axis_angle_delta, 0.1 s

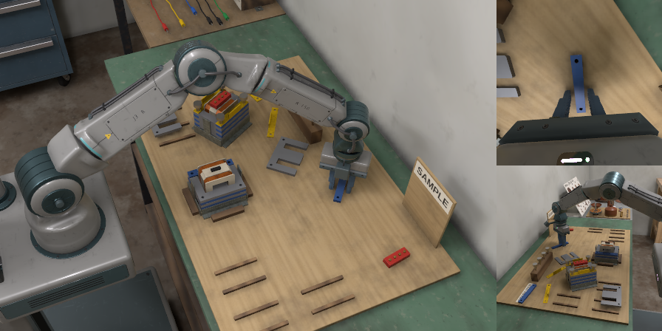R 697 -107 25, 0 1 -100, 76 -65 0, 32. Base. Camera 143 -849 1138, 25 61 -76, 92 -39 -1

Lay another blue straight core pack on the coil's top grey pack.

position: 0.0 0.0 0.1; rotation: -0.01 0.03 -1.00 0.5; gripper: 0.0
base: 0.0 0.0 0.0
